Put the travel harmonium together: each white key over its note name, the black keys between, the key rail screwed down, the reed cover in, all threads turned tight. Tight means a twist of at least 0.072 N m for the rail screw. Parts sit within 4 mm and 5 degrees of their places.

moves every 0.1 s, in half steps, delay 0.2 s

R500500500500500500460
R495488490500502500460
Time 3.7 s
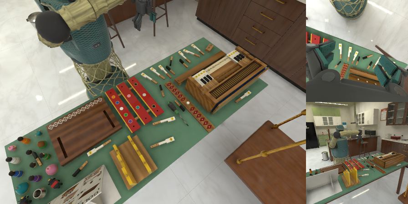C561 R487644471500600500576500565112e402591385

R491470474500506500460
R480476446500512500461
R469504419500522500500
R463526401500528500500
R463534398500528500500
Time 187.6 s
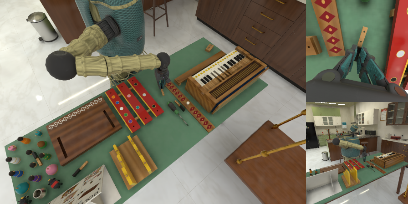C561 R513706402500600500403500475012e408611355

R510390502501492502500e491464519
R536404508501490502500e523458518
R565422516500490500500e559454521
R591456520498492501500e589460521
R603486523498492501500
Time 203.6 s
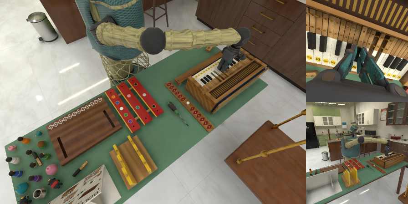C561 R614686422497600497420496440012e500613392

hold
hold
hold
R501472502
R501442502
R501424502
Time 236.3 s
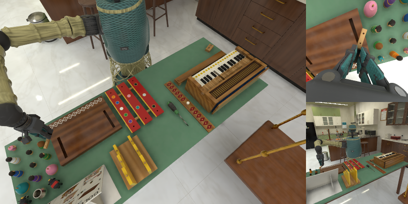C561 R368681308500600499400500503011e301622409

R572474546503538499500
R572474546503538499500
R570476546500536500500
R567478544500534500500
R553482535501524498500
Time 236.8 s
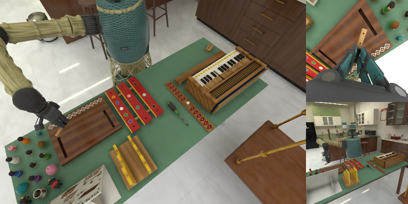C561 R387674321500600500408500538011e304615409

R538486525501512498500
R519494511
R507498503
hold
hold
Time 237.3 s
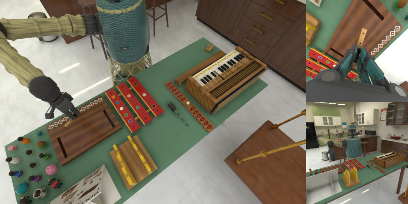C561 R399670329500600500416500555011e308610408

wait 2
R502498501 B500500501
B500500507
B500500515
B500500523
R504500500 B500500532
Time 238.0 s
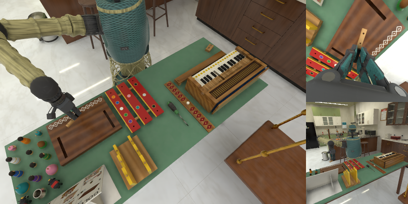C561 R402670328500600500415500553011e309610407

R504500500 B500500539
R504500500 B500500546
B500500553
B500500559
R503500502 B500500565
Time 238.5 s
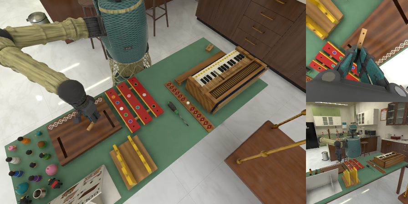C561 R431670325500600500409500540011e325610391

B500500570
B500500573
R503498500 B500500576
B500500579
B500500581
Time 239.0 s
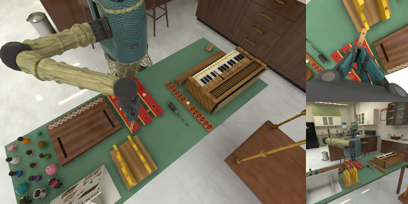C561 R482670329500600500401500515011e362610366

B500500582
B500500582
B500500581
B500500580
B500500577
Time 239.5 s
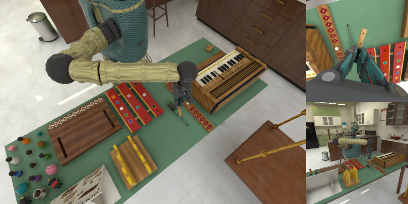C561 R539670350500600500401500484011e413610349

B500500574
B500500570
B500500565
B500500559
R498498500 B500500553
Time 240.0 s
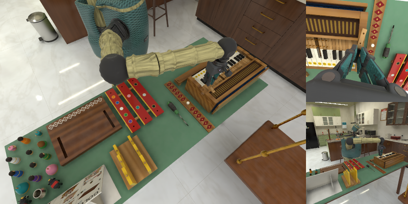C561 R583670385500600500410500457011e463610348

B500500547
R498500500 B500500540
R498500500 B500500533
B500500525
R498498498 B500500516
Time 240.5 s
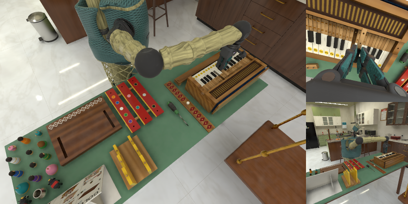C561 R605670413500600500419500441011e496610355

B500500508
hold
R498500500
hold
hold
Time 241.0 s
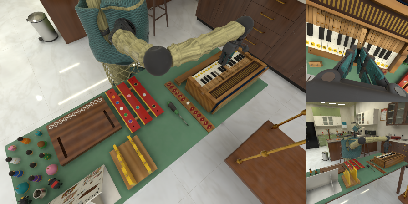C561 R609670419500600500422500438011e505610358

hold
E490501
E465503
E432505
E404506
E393506
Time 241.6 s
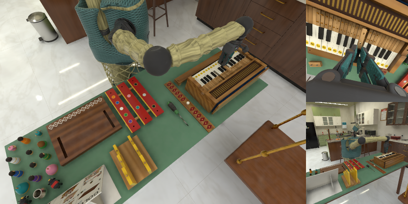C561 R609670419500600500421500438011e505610358

E404506
E433504
hold
hold
hold
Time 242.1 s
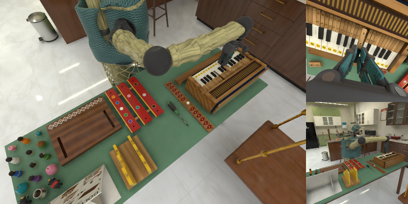C561 R609670419500600500421500438011e504610358

hold
R501500502
hold
hold
R496492498
R493482493
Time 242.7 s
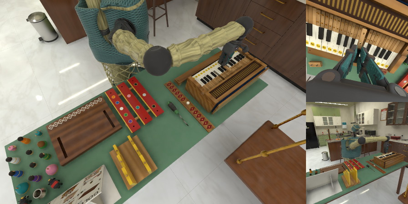C561 R609670419500600500421500438011e505610358

R491504486500502500500
R491542482500504500500
R493558485
R496546490
R496526498
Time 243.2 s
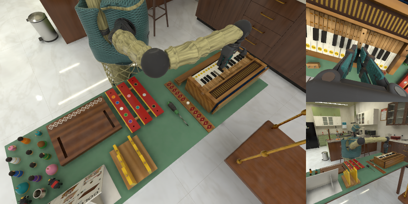C561 R607674416500600500420500440011e502611356

R496508500498502501500
R497500499
hold
hold
hold
R502500503
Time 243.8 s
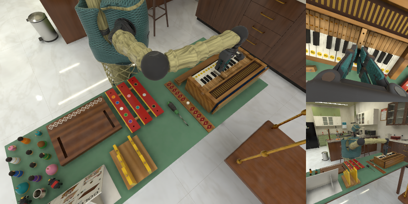C561 R607679415500600499420500440011e502613355

hold
hold
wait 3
R499500498
R498502497
R498506497
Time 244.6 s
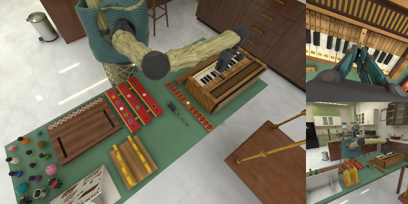C561 R607679415500600499420499440011e502613355

R497508499500498500500
R498510501
R500510500
R500510500
R500510500
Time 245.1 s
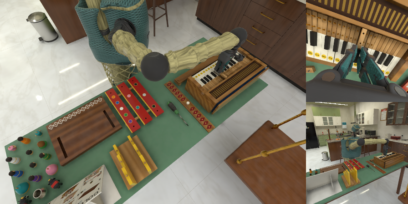C561 R606682414500600500420499440011e502614355

R501510502
R501512502
R497512499
R497510499
R498508501
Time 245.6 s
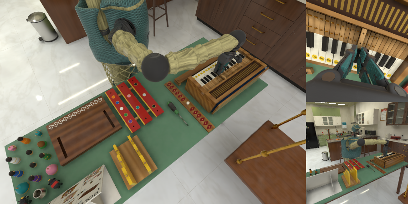C561 R606685414500600500420500440011e502615355

R500508500
hold
hold
hold
R498500501500502500510
R498500501500502500507
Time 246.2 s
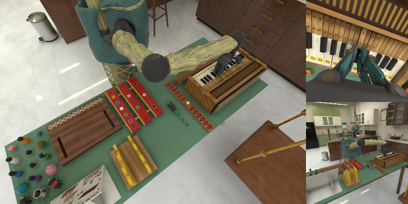C561 R607686414500600500420500439011e503616354

hold
R501498502
hold
hold
hold
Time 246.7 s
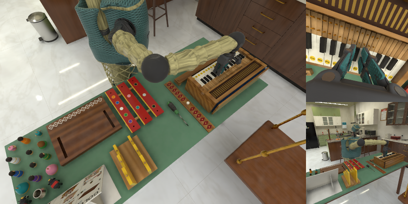C561 R606686414500600500420500440019e502616354

R495478515
R489458531e499486506
R477466562e506484510
R467490587500500500540
R463504596500500500540
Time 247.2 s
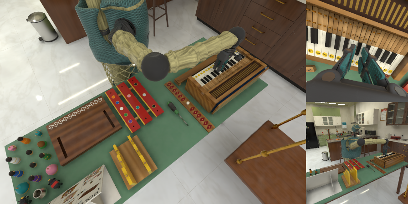C561 R605681419500600500420500440019e502614355

R461510595500500500540
R464510589501500502529
R470510580
R477508562e520494516
R484504543e516500511
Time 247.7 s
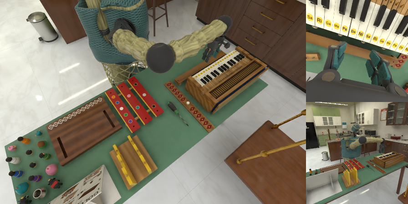C561 R595683444500600499420500440066e508609361

R492502521
R498500508
hold
hold
hold
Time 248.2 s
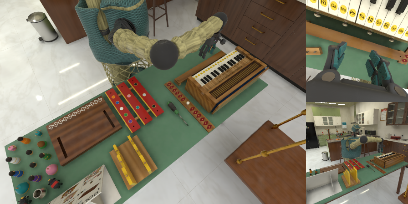C561 R592684452500600500420500440066e511607364

R500500500
hold
R501502497
hold
R499500498500502500500
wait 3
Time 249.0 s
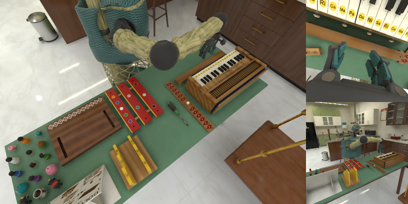C561 R592684451500600500420500441066e511608363

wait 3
R505520504500490500500
R506540506500478500500
R505538504500458500500
R503520501502438499500
R502512503502428499500
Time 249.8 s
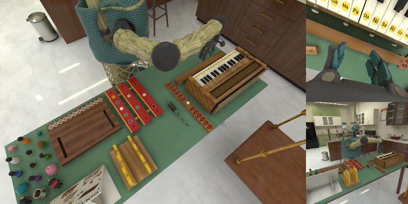C561 R593689452499600500427499431066e513610364

R502514503500428500500e509528492
R504516502500428500500
R503516501501428497500
R501516502502428499500
R502514503500428500500
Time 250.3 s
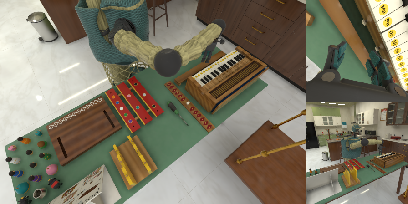C561 R594694452500600500487500401066e515616362

R504516502500428500500
R501516502500430500500e506524494
R501520502500448500500e507524496
R504524502500468500500e508520497
R504514502500484500500
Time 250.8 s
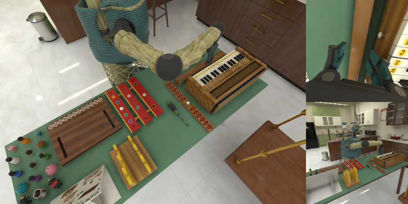C561 R594698452500600500551500414066e517622361

R501504502
hold
hold
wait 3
R500526500
R500550500
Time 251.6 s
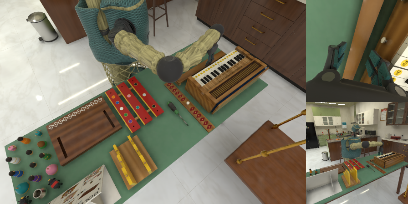C561 R595701452500600500559500420066e518625361

R502552499
R500536500
R498518501
hold
R500500500
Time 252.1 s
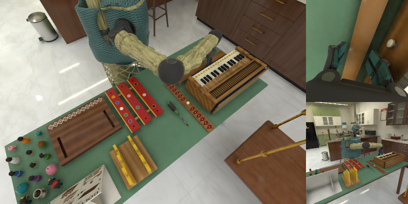C561 R595711452499600500559501419066e520629361

R500500500499502498464
hold
R498498501500500500500
hold
hold
